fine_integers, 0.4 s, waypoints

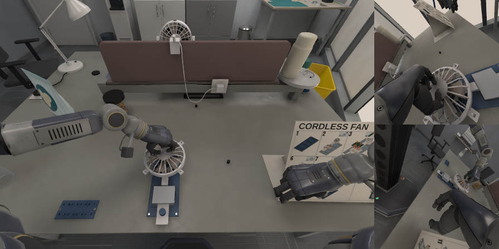R 266 -301 132, 0 0 -100, 0 100 0, 30, tips 15 24 124, 24 69 125, 6 69 125, -10 40 66, -21 39 60. L 438 86 101, 0 -2 -100, -24 97 -2, 9, tips 18 -30 106, 18 -64 108, 6 -44 70, -9 -41 61, -21 -40 56. Base. Head 0 48. Camera 111 -1 622, 67 0 -74, 0 -100 0
26641,-30133,13194,-6,-31391,-58,3008,1528,2402,12413,2406,6902,12527,634,6919,12505,-1001,4003,6574,-2137,3892,5974,43761,8600,10113,-3842,31173,-366,904,1752,-2971,10624,1767,-6391,10828,648,-4358,6958,-946,-4124,6132,-2127,-4014,5566,0,0,0,-7,8365

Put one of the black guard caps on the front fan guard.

26645,-30128,13194,-7,-31392,-46,3052,1491,2360,12457,2408,6897,12529,636,6914,12508,-1043,4021,6554,-2087,3900,5938,43756,8553,10566,-3841,31172,-374,978,1766,-2986,10666,1751,-6450,10826,649,-4354,7387,-988,-4123,6442,-2124,-4017,5798,1,-11,-7,-29,8363
